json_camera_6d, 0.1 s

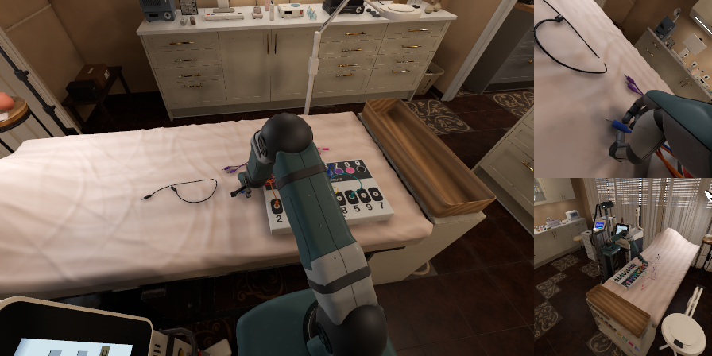R -92 58 1005, 0 66 75, -38 -70 61, 9, tips 17 30 107, 18 64 108, 6 44 75. Base. Head -12 49. Camera 798, 0 -66 -75
{"arm": {"position": [-0.092, 0.058, 1.005], "rotation": [-0.927, 0.284, -0.247, -0.376, -0.698, 0.609], "gripper": 0.009, "thumb": [0.017, 0.030, 0.107], "index": [0.018, 0.064, 0.108], "middle": [0.006, 0.044, 0.075]}, "base": [0.000, 0.000, 0.000], "head": [-0.214, 0.854]}

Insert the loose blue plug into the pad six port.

{"arm": {"position": [-0.092, 0.058, 1.005], "rotation": [-0.927, 0.284, -0.247, -0.376, -0.698, 0.609], "gripper": 0.007, "thumb": [0.017, 0.030, 0.107], "index": [0.018, 0.061, 0.108], "middle": [0.006, 0.044, 0.075]}, "base": [0.000, 0.000, 0.000], "head": [-0.214, 0.854]}
